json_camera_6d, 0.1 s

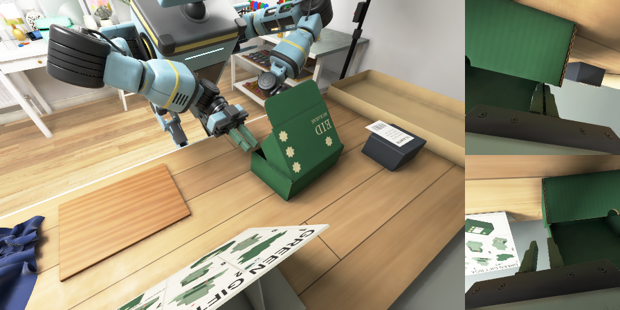R 47 -28 579, 63 73 -27, 73 -42 54, 20. L 254 -97 669, 61 71 -36, 77 -44 46, 2. Base. Camera 503, -2 -72 -69
{"right": {"position": [0.047, -0.028, 0.579], "rotation": [-0.281, 0.538, 0.795, 0.728, -0.420, 0.542], "gripper": 0.020}, "left": {"position": [0.254, -0.097, 0.669], "rotation": [-0.169, 0.557, 0.813, 0.773, -0.437, 0.460], "gripper": 0.002}, "base": [0.000, 0.000, 0.000]}

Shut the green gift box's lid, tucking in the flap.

{"right": {"position": [0.033, -0.029, 0.553], "rotation": [-0.418, 0.538, 0.732, 0.641, -0.397, 0.657], "gripper": 0.020}, "left": {"position": [0.255, -0.096, 0.670], "rotation": [-0.170, 0.557, 0.813, 0.768, -0.442, 0.463], "gripper": 0.000}, "base": [0.000, 0.000, 0.001]}
